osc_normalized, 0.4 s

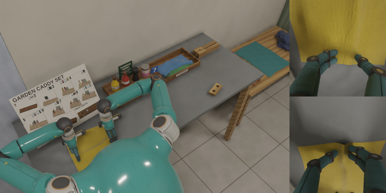R 366 -108 838, -4 2 -100, -100 9 4, 25, tips 0 -8 146, 12 34 147, -12 34 147. L 387 89 837, 0 -1 -100, -99 10 0, 43, tips 0 53 146, 12 -8 146, -12 -8 146. Base. Camera -420 228 2074, 54 -39 -74, -59 -80 0

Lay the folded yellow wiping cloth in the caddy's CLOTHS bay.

[0.000, 0.000, 0.000, 0.000, 0.000, 0.000, 0.55, 0.000, -0.022, -0.012, 0.000, 0.000, 0.000, 0.000, 0.000, 0.000, 0.000, 0.000, 0.000, 0.000, 0.000, 0.000, 0.78, 0.000, -0.121, -0.002, 0.000, 0.000, 0.000, 0.000, 0.000, 0.000, 0.000, 0.000, 0.000]
